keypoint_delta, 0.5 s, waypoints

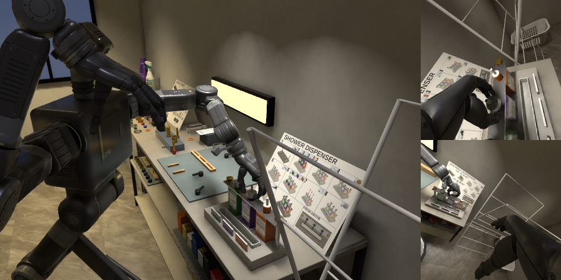R -158 188 549, 0 100 0, 97 0 24, 96, tips 15 -12 123, 21 106 124, 4 106 125, -13 107 122, -28 104 102. L 128 571 934, 1 100 0, -84 0 54, 41, tips 15 -19 124, 24 -75 125, 7 -75 125, -10 -40 65, -22 -39 58. Base. Camera 736, -1 37 93, 100 2 0

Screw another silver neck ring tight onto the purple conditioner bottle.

R500500499500501500500501500t500500500 L500500499500501469498501531t500495500i500505500m500506500r500500501l500500500 B500500500
